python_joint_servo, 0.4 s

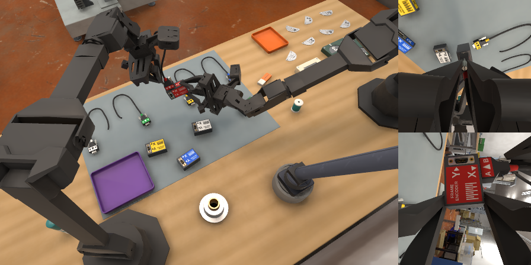R joints 75 44 72 76 -47 19, 368 131 134, 86 48 -15, 5 21 98, 39. L joints 32 8 88 18 78 -89, 387 196 186, -7 -31 -95, 88 -46 9, 5. Camera -88 302 678, 47 -21 -86, -48 -88 -5
right.servo_j([1.315, 0.771, 1.265, 1.335, -0.824, 0.338])
right.gripper.move(0.039)
left.servo_j([0.556, 0.146, 1.539, 0.308, 1.356, -1.557])
left.gripper.move(0.005)

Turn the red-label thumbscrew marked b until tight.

right.servo_j([1.317, 0.771, 1.265, 1.335, -0.824, 0.340])
right.gripper.move(0.029)
left.servo_j([0.556, 0.146, 1.539, 0.308, 1.354, -1.351])
left.gripper.move(0.020)
